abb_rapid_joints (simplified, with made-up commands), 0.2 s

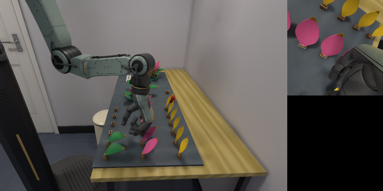R joints 64 11 90 -8 -101 -16, 237 -376 91, -49 43 -76, 44 -63 -64, 24, tips 19 35 149, 31 78 150, 8 78 150, -13 49 80. Torso joints 760. Base. Camera -52 -815 509, 56 68 -47, 77 -64 0
MoveAbsJ [63.7,10.7,89.7,-7.8,-101.4,-15.8], v10, fine, tool0;
g_MoveTo 24.1;
Set_thumb [19.3,34.6,148.5];
Set_index [30.8,77.6,150.1];
Set_middle [7.9,78.1,150.2];
Set_ring [-13.4,48.6,79.7];
Set_torso [760.3];
Set_base [0.0,0.0,0.0];

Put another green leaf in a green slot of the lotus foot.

MoveAbsJ [65.5,11.2,86.3,-8.1,-98.9,-26.6], v150, fine, tool0;
g_MoveTo 24.0;
Set_thumb [19.3,34.2,148.5];
Set_index [30.8,78.0,150.1];
Set_ring [-13.6,48.9,78.9];
